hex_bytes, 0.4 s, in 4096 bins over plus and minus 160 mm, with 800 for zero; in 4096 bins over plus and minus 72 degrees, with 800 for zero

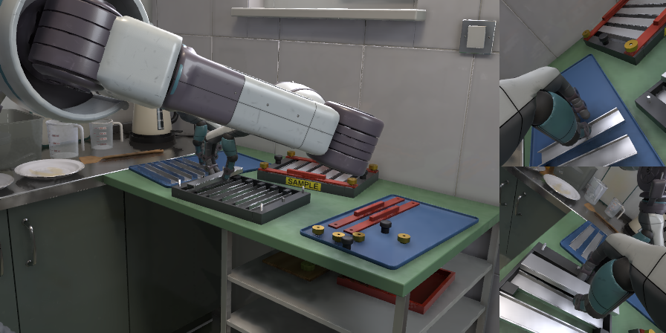R -75 421 1433, -4 100 5, -77 -7 64, 24, tips 21 36 152, 30 80 155, 6 81 154. L -128 433 1628, -5 100 -4, -75 -6 -66, 7, tips 21 -45 153, 30 -72 154, 6 -71 154. Base. Camera 477, 1 27 96, 100 -2 0

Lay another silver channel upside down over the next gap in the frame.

81E7FB8777FE80C801EB780080080080080080080080080080F7F98B77F67F47F3F1C800800800800800800800800800800800800
